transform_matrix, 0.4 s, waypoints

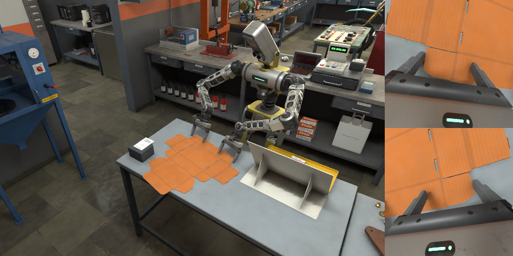R 479 -206 820, 54 3 -84, -5 -100 -7, 110. L 494 65 819, 51 -7 -86, -5 -100 6, 110. Base. Camera 1498 835 1883, -57 -61 -56, -72 70 -3
right matrix: 0.840 -0.051 0.541 0.479 -0.080 -0.996 0.031 -0.206 0.537 -0.069 -0.841 0.820; gripper: 0.110
left matrix: 0.857 -0.048 0.513 0.494 -0.011 -0.997 -0.074 0.065 0.515 0.057 -0.855 0.819; gripper: 0.110
base: 0.000 0.000 0.000

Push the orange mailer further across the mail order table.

right matrix: 0.905 0.013 0.425 0.407 -0.021 -0.997 0.076 -0.249 0.425 -0.078 -0.902 0.818
left matrix: 0.914 0.012 0.406 0.405 0.041 -0.997 -0.063 0.017 0.404 0.074 -0.912 0.817
